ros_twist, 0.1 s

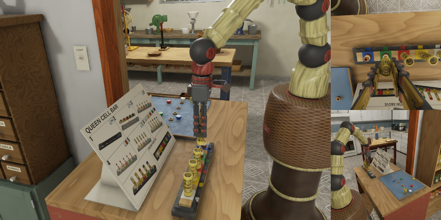R 597 312 155, 0 0 -100, 36 93 -1, 24. Base. Camera 749 1093 595, -3 -91 -42, -100 5 -4

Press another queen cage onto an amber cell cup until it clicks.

twist: {linear: {x: 0.006, y: 0.003, z: -0.010}, angular: {x: 0.00, y: 0.00, z: 0.00}}
gripper: {position: 0.015}
cmd_vel: {linear: {x: 0.000, y: 0.000}, angular: {z: 0.00}}
